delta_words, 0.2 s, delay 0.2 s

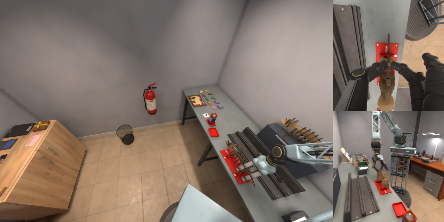R 593 836 242, -7 100 -1, -98 -7 -21, 5, tips 0 -13 175, 30 97 176, 0 15 177, -30 95 176. Base. Camera 979, 0 71 70, 100 0 0

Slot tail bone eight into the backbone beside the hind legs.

R down 7 close 5t500524487i500500500m500462479r500500500 B500500500
